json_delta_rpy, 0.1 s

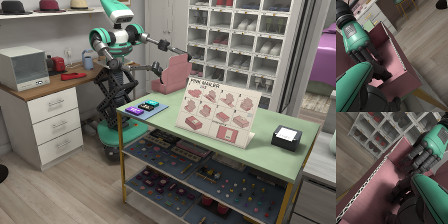R 615 -42 867, 14 2 -99, 3 100 3, 19, tips 13 31 122, 20 63 124, 4 68 125, -13 68 122, -27 70 109. L 607 115 882, 1 -1 -100, 7 100 -1, 35, tips 17 -33 122, 21 -76 125, 4 -90 125, -12 -108 120, -28 -104 103. Base. Camera 1798 -1555 1594, -55 71 -44, 79 62 3

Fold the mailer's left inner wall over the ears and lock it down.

{"right": {"grip": 0.27}, "left": {"grip": 0.06, "thumb": {"thumb_x": 0.5, "thumb_y": -7.3, "thumb_z": -3.9}, "index": {"index_x": -0.8, "index_y": 10.4, "index_z": -3.4}, "middle": {"middle_x": 0.0, "middle_y": 11.6, "middle_z": -2.0}, "little": {"little_x": -0.1, "little_y": 0.8, "little_z": 1.0}}}
